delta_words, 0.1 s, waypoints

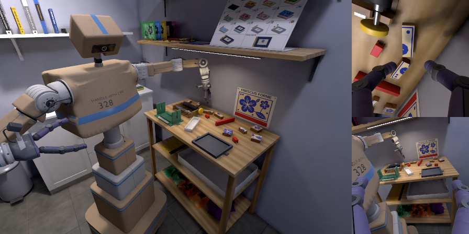R -342 298 462, 68 7 73, 69 24 -68, 126, tips 0 -74 146, 0 74 147. L 262 519 1279, 21 97 -11, 45 0 89, 42, tips 0 30 146, 0 -29 147. Base. Camera 634, 0 46 89, 100 1 0

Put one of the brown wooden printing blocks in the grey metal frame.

R right 0 tipaway 0 L right 0 tipaway 0 open 1t500500499i500499500 B481517474
